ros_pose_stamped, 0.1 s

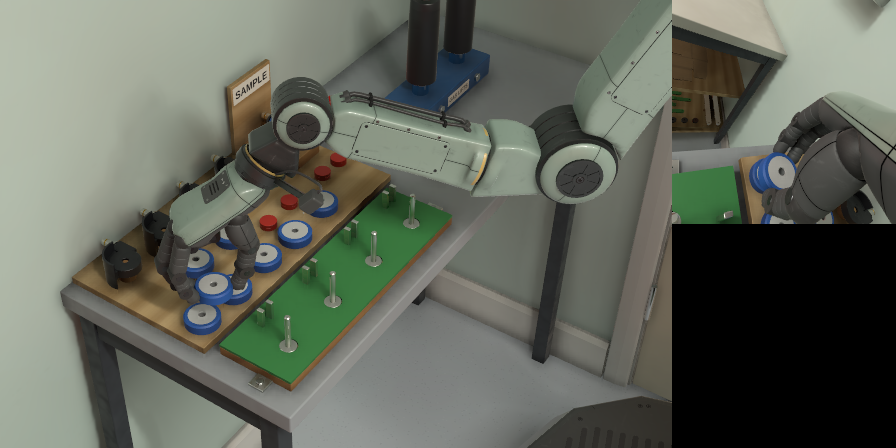R 658 258 85, 1 0 -100, 85 53 1, 41, tips 20 26 148, 31 86 150, 8 87 149, -13 51 68. Base. Camera 195 1219 1071, 23 -73 -64, -96 -29 0
pose: {position: {x: 0.6580, y: 0.2575, z: 0.0850}, orientation: {x: 0.486, y: 0.874, z: 0.004, w: 0.004}}
gripper: {position: 0.0414}
thumb: {thumb_x: 0.0196, thumb_y: 0.0257, thumb_z: 0.1485}
index: {index_x: 0.0308, index_y: 0.0856, index_z: 0.1497}
middle: {middle_x: 0.0085, middle_y: 0.0868, middle_z: 0.1495}
ring: {ring_x: -0.0134, ring_y: 0.0506, ring_z: 0.0676}
base: {forward: 0.0000, left: 0.0000, turn_left: 0.000}

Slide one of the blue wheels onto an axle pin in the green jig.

pose: {position: {x: 0.6127, y: 0.2650, z: 0.0949}, orientation: {x: 0.485, y: 0.874, z: 0.001, w: 0.000}}
gripper: {position: 0.0269}
thumb: {thumb_x: 0.0206, thumb_y: 0.0440, thumb_z: 0.1444}
index: {index_x: 0.0297, index_y: 0.0766, index_z: 0.1478}
middle: {middle_x: 0.0082, middle_y: 0.0777, middle_z: 0.1467}
ring: {ring_x: -0.0134, ring_y: 0.0506, ring_z: 0.0675}
